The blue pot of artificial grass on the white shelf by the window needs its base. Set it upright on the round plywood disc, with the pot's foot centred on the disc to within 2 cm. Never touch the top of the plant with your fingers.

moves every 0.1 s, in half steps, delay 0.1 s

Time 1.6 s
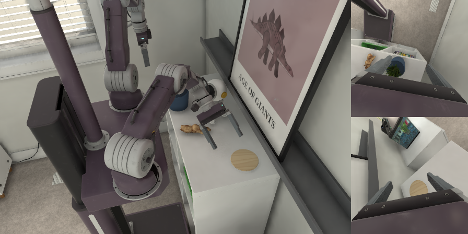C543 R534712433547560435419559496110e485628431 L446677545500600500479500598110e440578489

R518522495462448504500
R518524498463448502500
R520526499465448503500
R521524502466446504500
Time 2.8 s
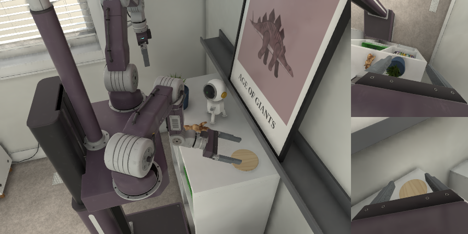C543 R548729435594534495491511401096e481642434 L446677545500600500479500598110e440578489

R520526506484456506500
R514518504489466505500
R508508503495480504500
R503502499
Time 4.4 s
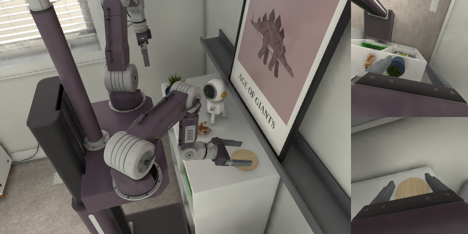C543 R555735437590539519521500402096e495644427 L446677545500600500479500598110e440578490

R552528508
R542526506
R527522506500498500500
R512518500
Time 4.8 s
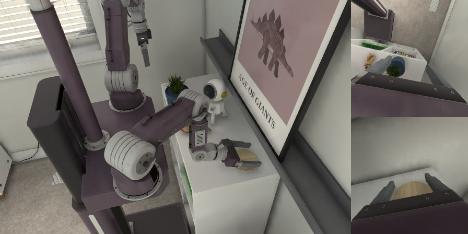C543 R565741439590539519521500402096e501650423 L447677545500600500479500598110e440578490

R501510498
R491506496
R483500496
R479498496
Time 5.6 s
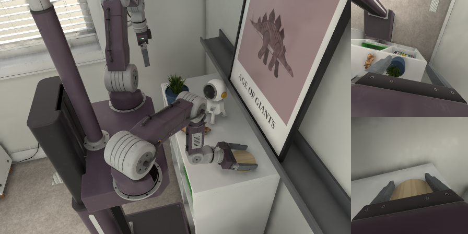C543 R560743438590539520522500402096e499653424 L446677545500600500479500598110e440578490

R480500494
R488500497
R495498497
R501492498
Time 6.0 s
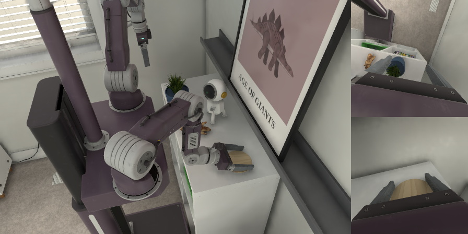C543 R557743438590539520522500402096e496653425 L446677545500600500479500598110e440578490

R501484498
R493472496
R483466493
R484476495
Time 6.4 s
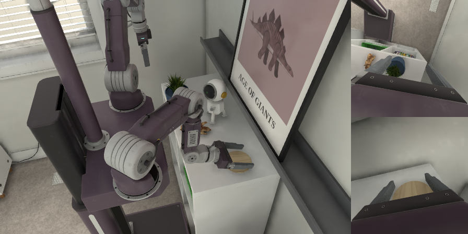C543 R556739437590539520522500402096e496650426 L446677545500600500479500598110e440578490

R494490498
hold
hold
hold
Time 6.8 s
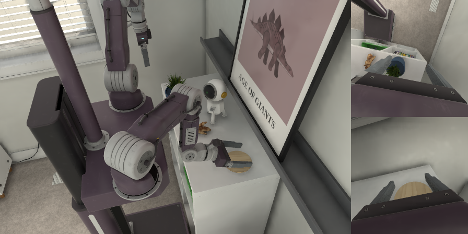C543 R555737437590539520521500402096e495647427 L446677545500600500479500598110e440578490

hold
hold
R498498499
hold
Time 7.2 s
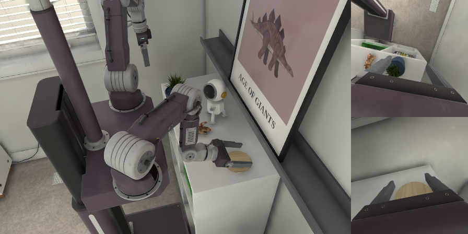C543 R555737437590539520521500402096e495647427 L446677545500600500479500598110e440578490

R498500499
hold
hold
hold
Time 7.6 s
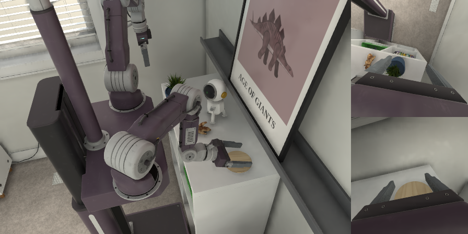C543 R554737437590539520521500402096e495647427 L446677545500600500479500598110e440578490

R497498486500502500500 L495502497498494499500
R493498471500504500500 L492508495495488497500
R490498450500508500500 L482520491491474492500
R486500431500512500500 L473532490488460490500
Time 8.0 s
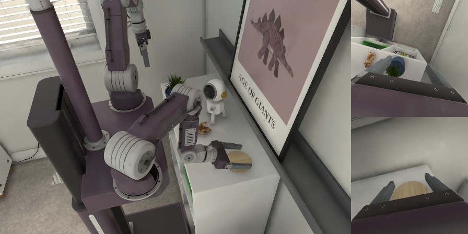C543 R553737433590539518520500402096e495647427 L445678545502600497473503596110e440578491

R482500411500518500500 L470540487483448489500
R478500399500520500500 L471544486479442488500
R479498390500524500500 L473546487477440487500
R478498385500526500500 L477546487477440487500
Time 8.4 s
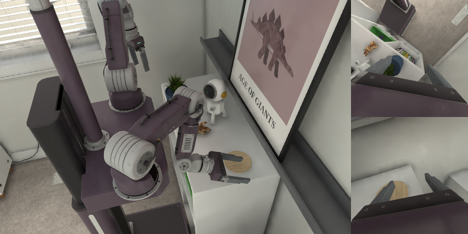C543 R550737415592540507507500400096e497649425 L439687542514598487440519577110e435583498

R477500386498528499500 L482546488476440489500
R478500392499528497500 L486544488475438491500
R480500403499528497500 L492544490474440492500
R483500417500526500500 L497544491474440492500
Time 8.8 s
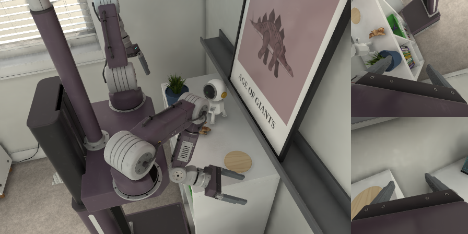C543 R545737392591539489488500401096e501653422 L436697540530593479415536539110e427591507

R487500439500520500500 L499544490474440492500
R493500460500512500500 L503542492473440494500
R495500478498506499500 L507542493473442494500
L509542494473442494500
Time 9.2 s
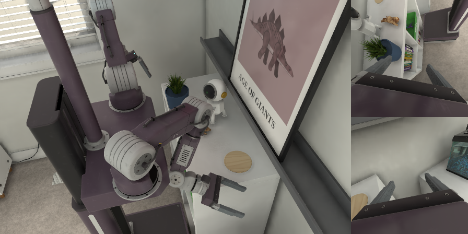C543 R543737381589539479477500403096e503655420 L436707539545586476410544491110e420600513

L512542493470442495500
L515542495468442494500
L518542495468442494500
L520542494468442494500
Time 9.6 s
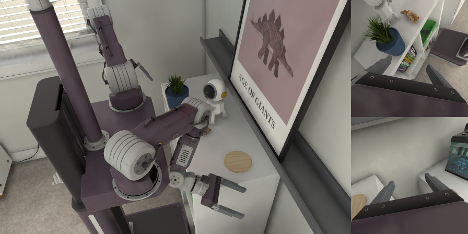C543 R543737380590539478476500403096e503656420 L439716538558579479426540446110e414609517

L523542494468444494500
L527542496467444492500
L529542495466444494500
L529542495466446494500
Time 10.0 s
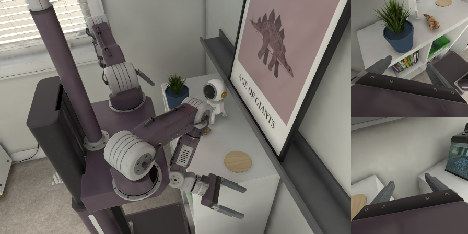C543 R543737380590539478476500403096e503656420 L444726537569571487458525413110e409619520

L529540495467450492500
L528534494471454493500
L520524494479466496500
L512516496488480497500
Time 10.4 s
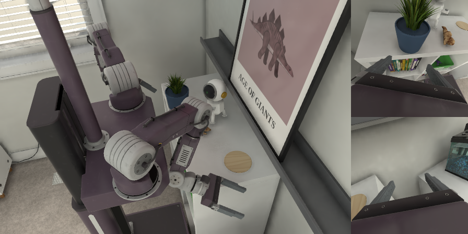C543 R543737380590539478476500403096e503656420 L450734537576565497493504400110e407628521

L506506499494490498500
hold
hold
L501498498
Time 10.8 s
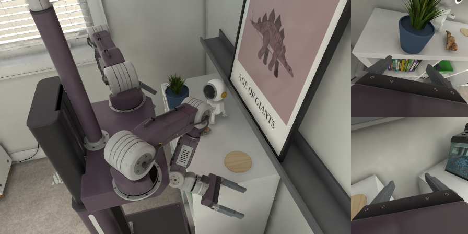C543 R543737380590539478476500403096e503656420 L451735537577564499499499400110e406630521

hold
hold
hold
R503500499 L502496497
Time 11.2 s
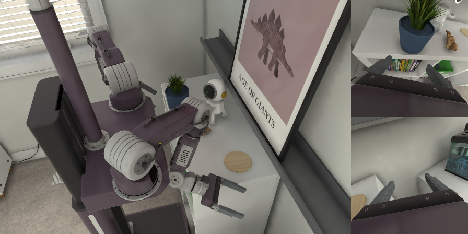C543 R543737380590539478476500403096e503656420 L451735537577564499499500400110e406630521

hold
hold
hold
L516508498
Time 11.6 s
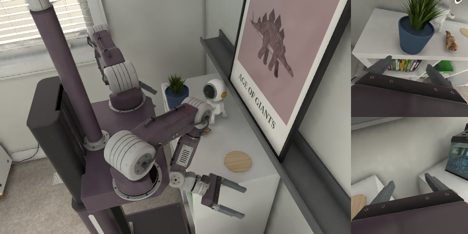C543 R543737380590539478476500403096e503656420 L451735537576564499499500400110e406630521

L535518497
L557524497
L570528498
L576524497
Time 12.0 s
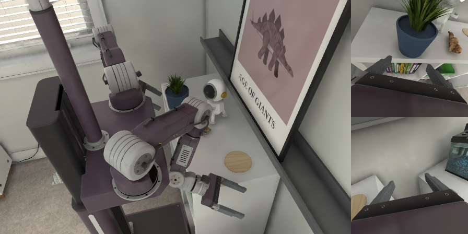C543 R543737380590539478476500403096e503656420 L460739537577564499499500400110e411632524

L574518496
L560510496
L545504496
R499500497 L533500498
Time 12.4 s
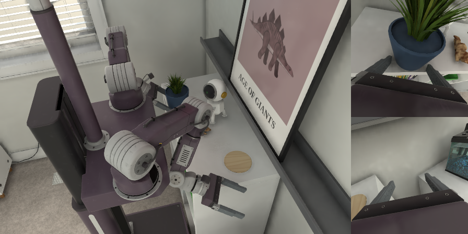C543 R543737380590539478476500403096e503656420 L474743537576565499499500400110e422636528

L526498498
L516498498
L511500498
hold
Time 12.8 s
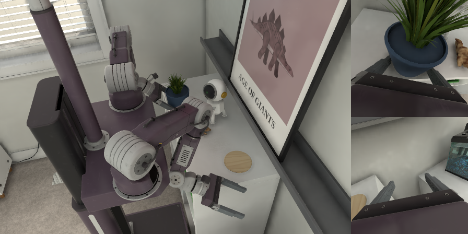C543 R543737380590539478476500403096e503656420 L478743536576565499499500400110e427636529

L504502498
hold
L501500498500500500460
L501498498500500500460
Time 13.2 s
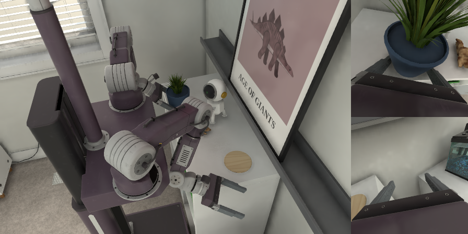C543 R543737380590539478476500403096e503656420 L479744536577564499499500400110e428637529

L501498498500500500460
hold
hold
hold
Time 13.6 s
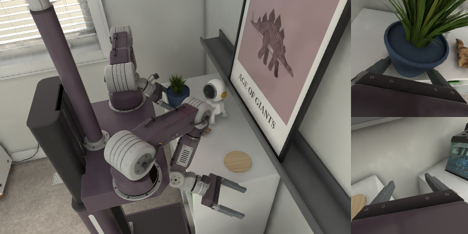C543 R543737380590539478476500403096e503656420 L479744536576564499499500400109e428636529

L498494499501500496500
L497490498500500493500
L497484498500500488500
L494480498501500484500
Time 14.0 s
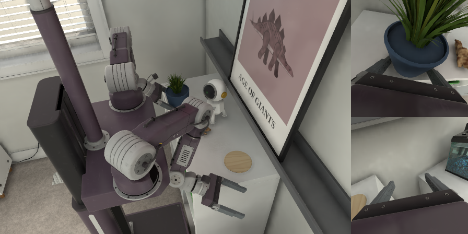C543 R543737380590539478476500403096e503656420 L479743536578562499499500400109e427637529

L493478500500500481500
L492478497499500483500
L495484497500500488500
hold
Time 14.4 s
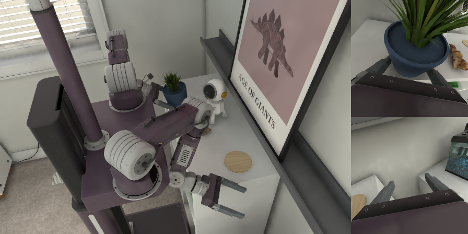C543 R543737380590539478476500403096e503656420 L477739536585552499499500400109e422640528

hold
hold
L504488486498502499500
L507478471498506499500
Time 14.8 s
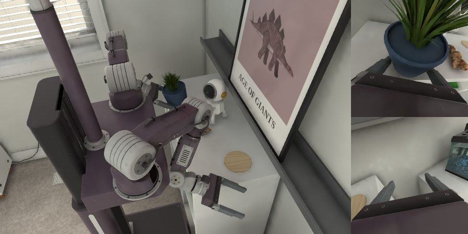C543 R543737380590539478476500403096e503656420 L477739536586552499499500400109e421641528

L509464446501512498500
L512454424501518498500
L514452409500522500500
L517456401498524499500
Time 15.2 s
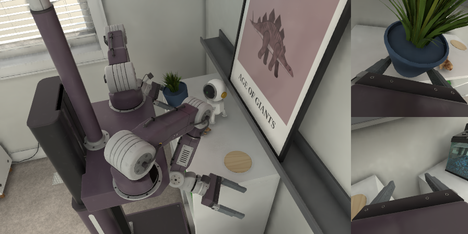C543 R543737380590539478476500403096e503656420 L480732524585552492490501401109e422634527

L520464396498524499500
L523470393497524498500
L529478394498524499500
L538484395499524497500
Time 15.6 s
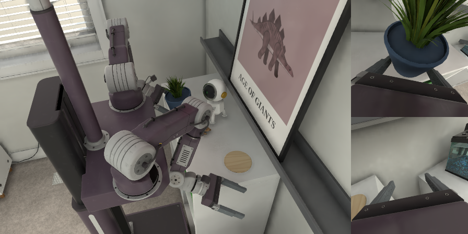C543 R543737380590539478476500403096e503656420 L485725503582552477473500404109e426627527

L545492398498522499500
L550496402498520499500
L555500405498518499500
L560502408499516497500
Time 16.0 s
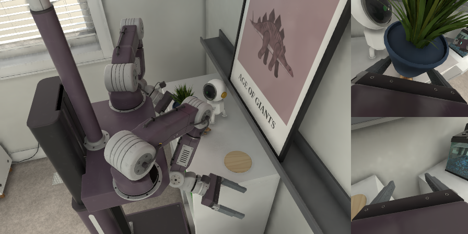C543 R543737380590539478476500403096e503656420 L495724483578553465459500409109e441628528

L564502413499516497500
L567504417499514497500
L570508419499512497500
L572510423499510497500
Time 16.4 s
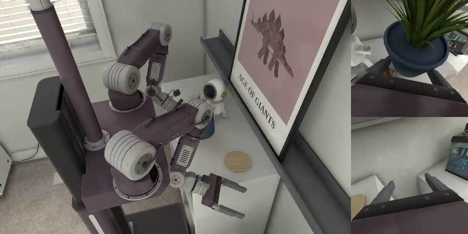C543 R543737380589539478476500403096e503656420 L509726465573552457449500414109e469633521

L573510426499510497500
L574512427499508497500
L577518431499506497500
L576524435499504497500
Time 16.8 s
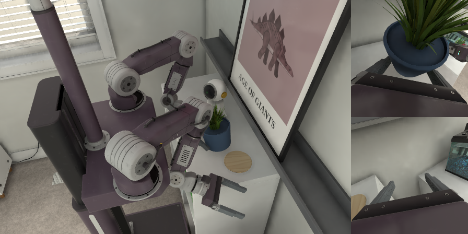C543 R543737380589539478476500403096e503656420 L525729451570553452444499417109e495635499

L572530442503504502500
L565536449507502504500
L545536465509500508500
L522534481508500510500
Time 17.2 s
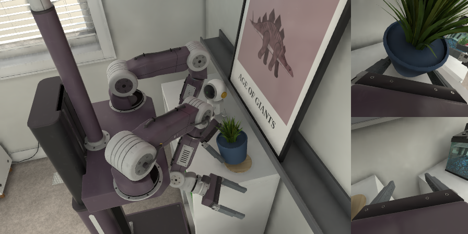C543 R543737380589539478476500403096e503656420 L540737439567556452442500419109e506636477

L509522494506500509500
L501512498506500506500
L500506500505500503500
L498508499502500504510
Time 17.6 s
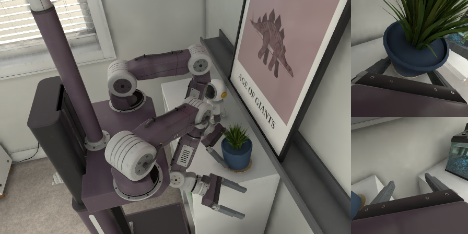C543 R543737380590539478476500403096e503656420 L542742438563563455442500419109e507636471

L498506499
L498504499502500501500
hold
hold
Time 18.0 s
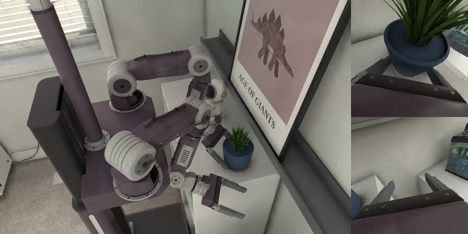C543 R543737380590539478476500403096e503656420 L542743438562564456442500419110e508636470

hold
hold
hold
hold
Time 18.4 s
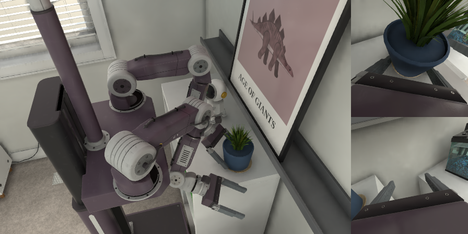C543 R543737380590539478476500403096e503656420 L542743438562565456442500419110e508636469

hold
L496498499
hold
hold
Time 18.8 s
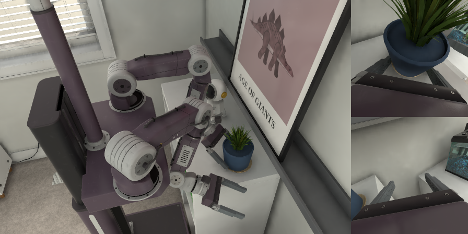C543 R543737380590539478476500403096e503656420 L542743438562565456442500419110e508636469

hold
L493498503
L487498508
L476498515
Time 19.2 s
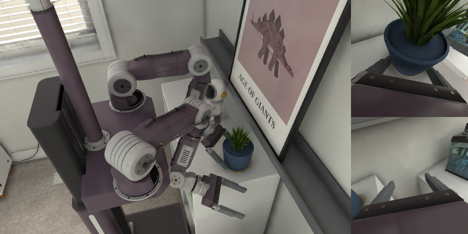C543 R543737380590539478476500403096e503656420 L541743438562564456442500419110e508636470

L463496524
L452490533
L446484539
L445478540
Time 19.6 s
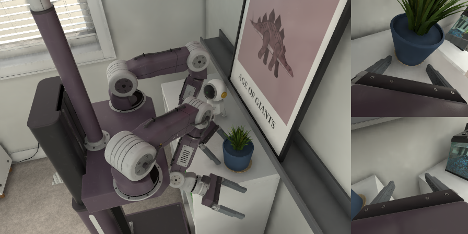C543 R543737380590539478476500403096e503656420 L533742444562565456442500419110e506637477

L448478535
L459482526
L472486517
L485492509
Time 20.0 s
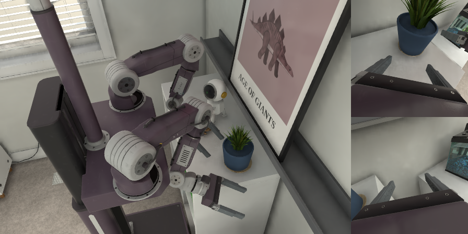C543 R543737380590539478476500403096e503656420 L523738451562564456442500419110e500635490

hold
hold
hold
hold
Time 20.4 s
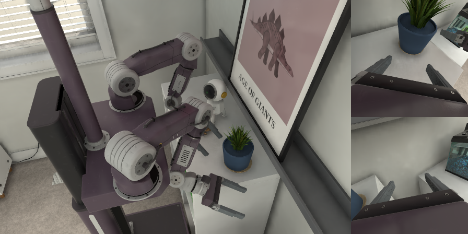C543 R543737380590539478476500403096e503656420 L522738452562564456442500419110e499634493

hold
hold
hold
hold
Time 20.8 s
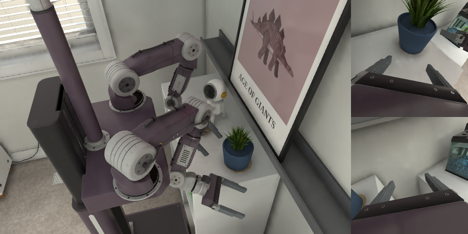C543 R543737380590539478476500403096e503656420 L522738452562564456442500419110e499634493

hold
hold
hold
hold
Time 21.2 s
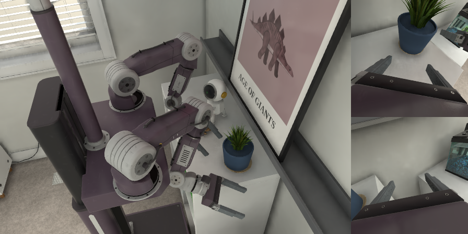C543 R543737380590539478476500403096e503656420 L522738452562565456442500419110e499634493

hold
hold
hold
hold
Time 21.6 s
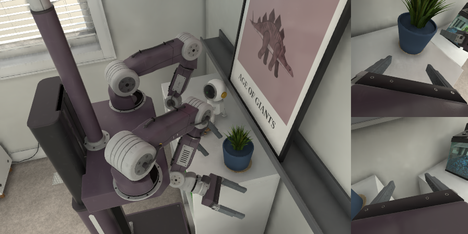C543 R543737380590539478476500403096e503656420 L522738452562565456442500419110e499634493

done
